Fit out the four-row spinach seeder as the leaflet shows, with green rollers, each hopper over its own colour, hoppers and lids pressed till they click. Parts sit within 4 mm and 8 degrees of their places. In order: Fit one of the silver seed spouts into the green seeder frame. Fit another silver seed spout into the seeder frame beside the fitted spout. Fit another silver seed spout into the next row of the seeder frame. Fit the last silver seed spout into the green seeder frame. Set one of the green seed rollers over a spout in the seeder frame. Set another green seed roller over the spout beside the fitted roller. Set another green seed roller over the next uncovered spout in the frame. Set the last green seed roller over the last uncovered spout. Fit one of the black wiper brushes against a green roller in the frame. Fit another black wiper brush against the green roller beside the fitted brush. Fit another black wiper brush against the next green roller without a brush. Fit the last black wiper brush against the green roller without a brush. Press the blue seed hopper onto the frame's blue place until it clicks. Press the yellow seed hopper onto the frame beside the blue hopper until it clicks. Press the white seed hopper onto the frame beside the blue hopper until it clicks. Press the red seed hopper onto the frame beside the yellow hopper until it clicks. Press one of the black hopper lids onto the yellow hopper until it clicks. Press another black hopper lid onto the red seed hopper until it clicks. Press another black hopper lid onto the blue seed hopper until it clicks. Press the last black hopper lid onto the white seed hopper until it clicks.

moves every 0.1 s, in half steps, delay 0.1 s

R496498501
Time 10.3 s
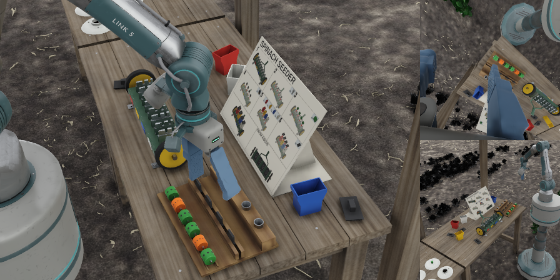C540 R479702461500600500434500575090e405580474

R496500501
R497506500e503510500
R497514500e502518499
R496522501e500528500
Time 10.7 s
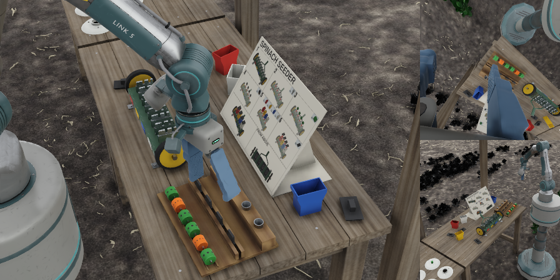C540 R479704461500600500434500575090e405581474

R496530501e500534500
R496538501e503542500
R497544500e504544499
R498550501e509546499
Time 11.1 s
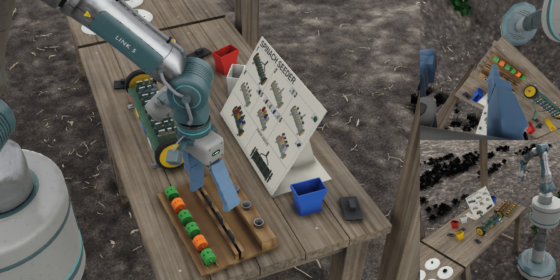C540 R479712461500600500434500575090e405588474

R498546501e507544500
R497542500e504542499
R497536500e500540500
R496536501e500542500
